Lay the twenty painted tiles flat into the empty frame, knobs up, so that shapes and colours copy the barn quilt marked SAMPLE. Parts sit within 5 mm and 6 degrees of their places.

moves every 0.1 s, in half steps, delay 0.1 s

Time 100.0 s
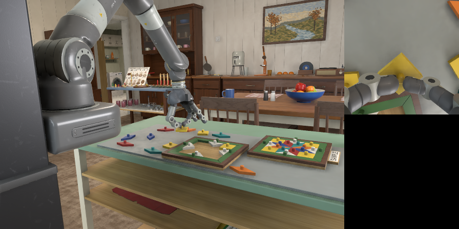C511 R508570538505600504579494561004t500484658i530613666m500512660r470613666e459432481

hold
R507500483500502500500i500510492r500511491
R514500463500506500500i500510492
R523498444500512502500i500509492r500510491
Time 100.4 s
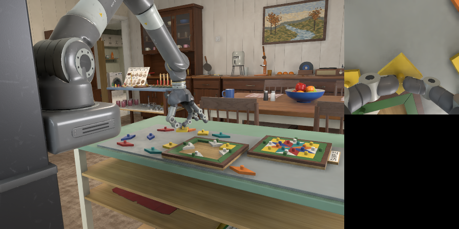C511 R510570534505600504580494559004t500484658i530622659m500512660r470621660e460431479

R529498426500516502500
R532500412500518500500
R535500405498518500500r500501499e511478470
R537500403498518500500
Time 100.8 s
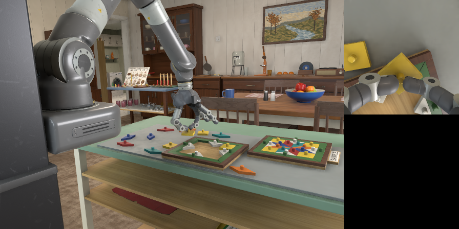C511 R516570516505600503587494548004t500484658i530626656m500512660r470626655e463426472

R537500405498520500500
R537500403498520500500
R537500405498520500500
R537500405498520500500
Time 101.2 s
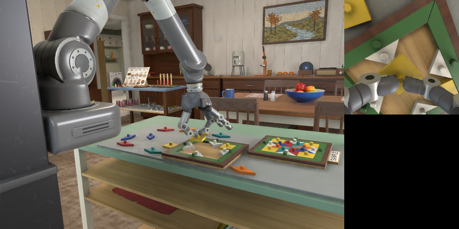C511 R525570494505600501594494534004t500484658i530626655m500512660r470626655e468422464

R536500407498518500500
R533502414498516500500
R527504427498514500500
R520508446500512500500
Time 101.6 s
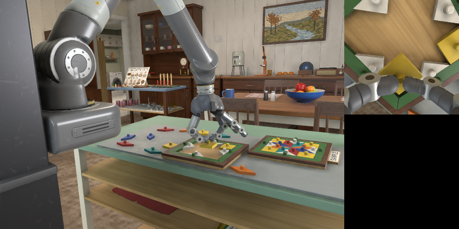C511 R531570475505600500597495522004t500484658i530626655m500512660r470626655e474421458

R513512466500508500500
R507520483
R501524496
R500516502
